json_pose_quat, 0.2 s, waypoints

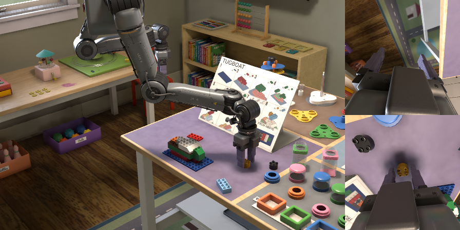R 443 -376 22, 0 0 -100, -87 -49 0, 45. L 233 316 139, 0 0 -100, 0 -100 0, 94. Base. Camera -49 -1820 952, 14 89 -44, 99 -17 -3
{"right": {"position": [0.443, -0.376, 0.022], "rotation": [0.002, -0.864, 0.503, 0.000], "gripper": 0.045}, "left": {"position": [0.233, 0.316, 0.139], "rotation": [0.000, -1.000, 0.000, 0.000], "gripper": 0.094}, "base": [0.000, 0.000, 0.000]}

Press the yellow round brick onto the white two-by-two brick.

{"right": {"position": [0.442, -0.377, 0.020], "rotation": [0.002, -0.865, 0.502, 0.000], "gripper": 0.005}, "left": {"position": [0.233, 0.315, 0.139]}}
